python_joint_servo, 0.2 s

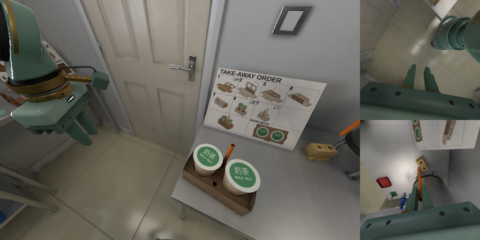R joints 144 48 -128 60 -124 131 -122, 543 -503 327, -4 -20 -98, 98 -22 0, 11. L joints 129 68 -87 137 162 -127 38, 334 263 257, 1 0 -100, -98 -20 -1, 22. Torso joints 250. Base. Camera 185 13 488, 71 11 -69, 15 -99 0
right.servo_j([2.517, 0.842, -2.229, 1.045, -2.161, 2.279, -2.135])
right.gripper.move(0.011)
left.servo_j([2.247, 1.189, -1.515, 2.387, 2.828, -2.208, 0.668])
left.gripper.move(0.022)
torso.move(0.250)
base.move(0.000, 0.000, 0.000)

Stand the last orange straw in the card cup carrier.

right.servo_j([2.615, 0.900, -2.205, 1.345, -2.159, 2.338, -2.013])
right.gripper.move(0.008)
